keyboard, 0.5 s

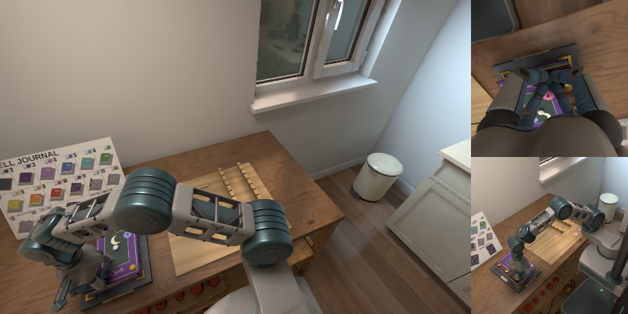R -418 721 221, 0 100 0, -80 0 60, 12, tips 0 -16 157, 16 0 157, 0 16 157, -16 0 157. Base. Camera 795, 0 69 73, 100 0 0

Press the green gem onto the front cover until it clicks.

> d1 r7 x12
